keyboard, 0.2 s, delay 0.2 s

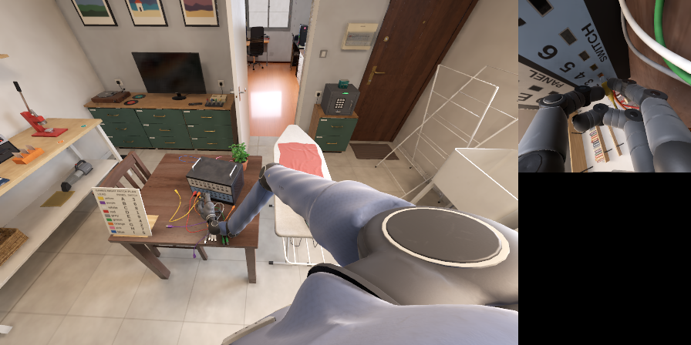R -367 911 729, -50 9 86, -46 82 -35, 0, tips 0 -11 167, 15 13 175, -15 -25 119. Base. Camera 1731, 0 69 72, 100 0 0

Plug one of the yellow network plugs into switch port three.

-
